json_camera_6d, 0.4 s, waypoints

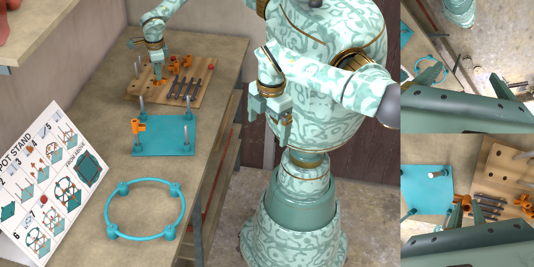R -156 -218 1885, 4 75 66, -22 -63 74, 22. L 171 -12 1291, 3 75 66, 57 53 -63, 110. Base. Camera 1228, -4 -75 -66
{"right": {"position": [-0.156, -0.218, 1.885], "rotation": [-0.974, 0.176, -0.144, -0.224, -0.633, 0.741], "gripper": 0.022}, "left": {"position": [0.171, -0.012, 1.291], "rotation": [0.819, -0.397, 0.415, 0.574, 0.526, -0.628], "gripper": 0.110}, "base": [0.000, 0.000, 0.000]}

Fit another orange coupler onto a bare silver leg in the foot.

{"right": {"position": [-0.201, -0.193, 1.827], "rotation": [-0.888, 0.320, -0.330, -0.459, -0.572, 0.680], "gripper": 0.000}, "left": {"position": [0.171, -0.012, 1.291], "rotation": [0.818, -0.397, 0.415, 0.574, 0.526, -0.628], "gripper": 0.110}, "base": [0.000, 0.000, 0.000]}
